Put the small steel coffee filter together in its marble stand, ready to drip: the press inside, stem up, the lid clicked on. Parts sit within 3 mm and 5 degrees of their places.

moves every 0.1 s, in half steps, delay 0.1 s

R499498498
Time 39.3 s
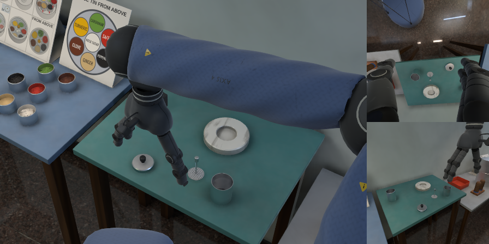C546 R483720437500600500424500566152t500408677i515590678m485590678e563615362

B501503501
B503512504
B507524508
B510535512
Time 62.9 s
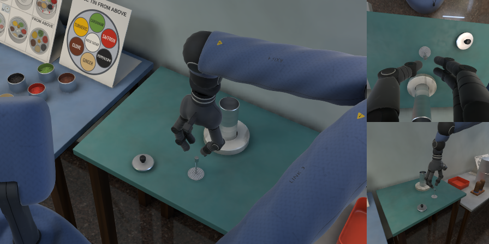C546 R510760481494600504415493552026t500476676i515523678m485525678e588640404

hold
hold
hold
R502510499t500505500i500495500m500495500
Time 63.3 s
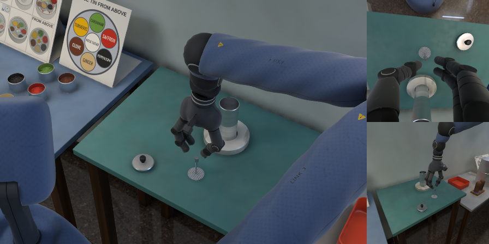C546 R510761481494600504415493552028t500474677i515524678m485525678e588641404

R505522497
R504530498t500505500i500495500m500494500
R499526498t500505500i500495500m500494500e504518509
R497518499t500505500i500495500m500494500e501508506
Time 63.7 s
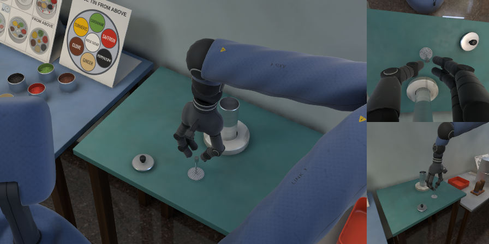C546 R511766481494600504415493552017t500480677i515519678m485519678e589644405

R497508499t500505500i500495500m500494500e502506504
Rt500505500i500495500m500494500
Rt500505500i500495500m500494500
Rt500501500i500499500m500494500
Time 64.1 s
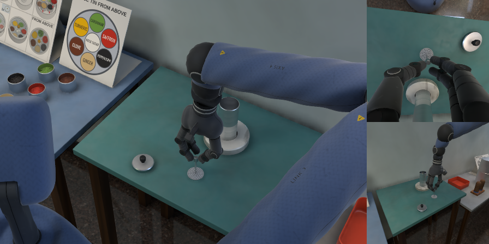C546 R511768481494600504415493552005t500485677i515514679m485512678e589645406

Rt500502499i500497499m500499499
Rt500505497i500495497m500498498
Rt500507497i500494497m500498498
R497496499
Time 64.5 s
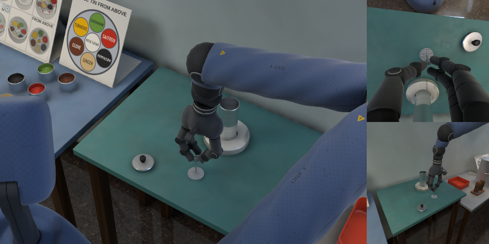C546 R511768481494600504415493552001t500487676i515514678m485508677e589645406

R497482499i500494498
R498462501
R502442504i500493498
R503426507e491464476
